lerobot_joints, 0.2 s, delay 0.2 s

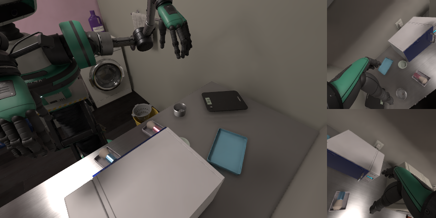R joints 96 15 -68 100 57 -106 74, 470 48 304, 1 0 -100, 100 0 1, 96, tips 15 -12 123, 21 106 124, 4 106 125, -13 107 122, -28 104 102. L joints -4 78 56 109 85 -101 9, 369 475 366, 1 0 -100, -100 0 -1, 96, tips 15 12 123, 21 -106 124, 4 -106 125, -13 -107 122, -28 -104 102. Torso joints 292. Camera 818 186 568, -65 35 -68, 52 85 -6
{"right_j1.pos": 96.0, "right_j2.pos": 14.6, "right_j3.pos": -67.6, "right_j4.pos": 100.5, "right_j5.pos": 57.0, "right_j6.pos": -105.8, "right_j7.pos": 74.3, "right_grip.pos": 100, "right_thumb_x.pos": 14.9, "right_thumb_y.pos": -12.0, "right_thumb_z.pos": 123.1, "right_index_x.pos": 21.1, "right_index_y.pos": 105.6, "right_index_z.pos": 124.2, "right_middle_x.pos": 3.9, "right_middle_y.pos": 106.3, "right_middle_z.pos": 125.3, "right_ring_x.pos": -12.6, "right_ring_y.pos": 106.7, "right_ring_z.pos": 121.6, "right_little_x.pos": -28.1, "right_little_y.pos": 104.4, "right_little_z.pos": 102.2, "left_j1.pos": -4.4, "left_j2.pos": 78.3, "left_j3.pos": 55.8, "left_j4.pos": 108.6, "left_j5.pos": 85.3, "left_j6.pos": -101.0, "left_j7.pos": 9.1, "left_grip.pos": 100, "left_thumb_x.pos": 15.0, "left_thumb_y.pos": 12.0, "left_thumb_z.pos": 123.1, "left_index_x.pos": 21.1, "left_index_y.pos": -105.7, "left_index_z.pos": 124.2, "left_middle_x.pos": 4.0, "left_middle_y.pos": -106.2, "left_middle_z.pos": 125.3, "left_ring_x.pos": -12.6, "left_ring_y.pos": -106.9, "left_ring_z.pos": 121.5, "left_little_x.pos": -28.1, "left_little_y.pos": -104.4, "left_little_z.pos": 102.2, "t1.pos": 292.0}

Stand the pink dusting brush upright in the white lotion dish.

{"right_j1.pos": 87.6, "right_j2.pos": 12.2, "right_j3.pos": -62.8, "right_j4.pos": 99.4, "right_j5.pos": 49.6, "right_j6.pos": -108.3, "right_j7.pos": 70.1, "right_grip.pos": 100, "right_thumb_x.pos": 14.9, "right_thumb_y.pos": -12.0, "right_thumb_z.pos": 123.1, "right_index_x.pos": 21.1, "right_index_y.pos": 105.6, "right_index_z.pos": 124.3, "right_middle_x.pos": 3.9, "right_middle_y.pos": 106.3, "right_middle_z.pos": 125.3, "right_ring_x.pos": -12.6, "right_ring_y.pos": 106.7, "right_ring_z.pos": 121.6, "right_little_x.pos": -28.1, "right_little_y.pos": 104.4, "right_little_z.pos": 102.2, "left_j1.pos": 4.5, "left_j2.pos": 76.3, "left_j3.pos": 44.9, "left_j4.pos": 108.3, "left_j5.pos": 82.1, "left_j6.pos": -101.4, "left_j7.pos": 8.7, "left_grip.pos": 100, "left_thumb_x.pos": 15.0, "left_thumb_y.pos": 12.0, "left_thumb_z.pos": 123.1, "left_index_x.pos": 21.1, "left_index_y.pos": -105.7, "left_index_z.pos": 124.2, "left_middle_x.pos": 4.0, "left_middle_y.pos": -106.2, "left_middle_z.pos": 125.3, "left_ring_x.pos": -12.6, "left_ring_y.pos": -106.9, "left_ring_z.pos": 121.5, "left_little_x.pos": -28.1, "left_little_y.pos": -104.4, "left_little_z.pos": 102.2, "t1.pos": 333.1}
